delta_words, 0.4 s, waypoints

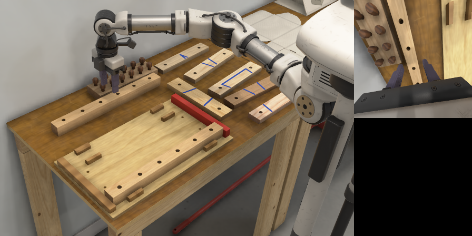R -185 902 1281, 1 100 -1, 69 -1 -72, 50. Base. Camera 994, 3 63 78, 100 -4 0

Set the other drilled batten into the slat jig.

R left 4 down 64 away 2 tipaway 1 tipleft 1
